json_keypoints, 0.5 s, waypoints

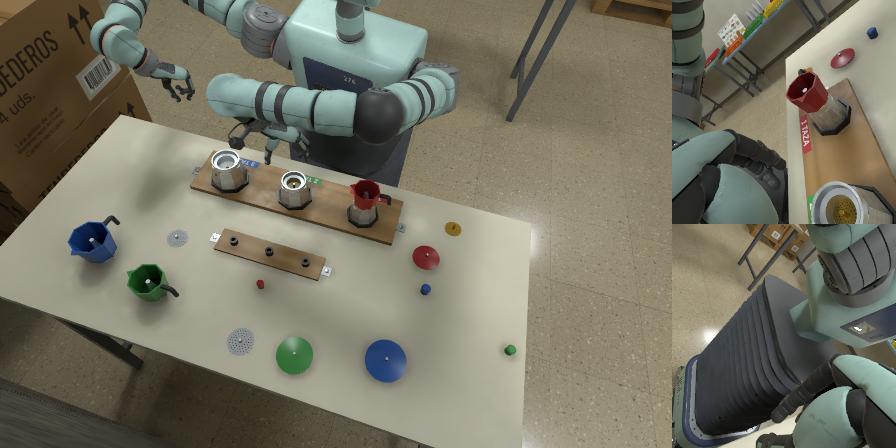R 308 -360 124, 0 0 -100, -70 72 0, 6, tips 13 26 104, 13 52 106, 5 37 63. L 373 -5 144, 0 0 -100, 61 -79 0, 69, tips 13 5 104, 17 -84 105, 3 -70 103. Base. Camera 884 355 821, -50 -22 -83, -46 89 4
{"right": {"points": [308.6, -360.2, 244.5, 317.4, -369.7, 124.5, 299.5, -351.3, 124.4], "thumb": [12.6, 26.3, 104.4], "index": [12.8, 52.3, 105.5], "middle": [5.0, 37.0, 62.8]}, "left": {"points": [372.2, -4.8, 263.7, 399.6, -40.3, 143.8, 345.5, 30.0, 143.5], "thumb": [12.8, 4.6, 104.4], "index": [16.7, -83.7, 105.2], "middle": [3.3, -69.7, 103.3]}, "base": [0.0, 0.0, 0.000]}

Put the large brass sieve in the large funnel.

{"right": {"points": [308.6, -359.9, 244.6, 317.5, -369.5, 124.6, 299.3, -350.9, 124.6], "thumb": [12.7, 26.4, 104.6], "index": [12.6, 52.9, 105.6], "middle": [5.0, 36.9, 62.8]}, "left": {"points": [372.2, -4.5, 263.7, 397.1, -36.8, 143.8, 348.0, 27.0, 143.5], "thumb": [12.8, 10.6, 103.4], "index": [13.5, -88.5, 104.1], "middle": [4.9, -36.5, 62.8]}, "base": [-0.1, 0.0, 0.000]}
